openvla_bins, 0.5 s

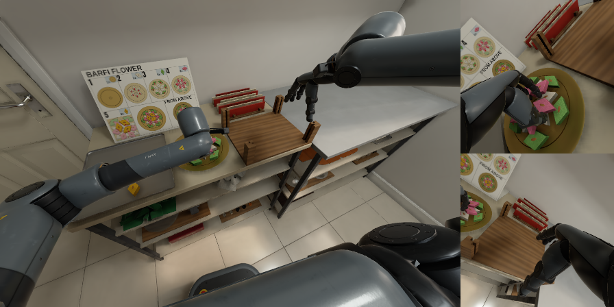R 222 -149 495, 0 67 74, -25 -72 65, 96, tips 17 -13 122, 29 106 123, 6 107 125, -18 107 121. L -100 -31 630, -1 67 74, 14 73 -67, 21, tips 16 -20 124, 26 -70 125, 6 -45 65, -13 -42 58. Camera 498, 0 -67 -74

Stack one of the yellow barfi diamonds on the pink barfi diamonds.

128 128 128 128 128 128 255 128 128 128 128 128 128 128 128 128 128 128 128 63 136 98 128 143 145 87 129 131 128 128 124 128 128 129 134 128 129 134
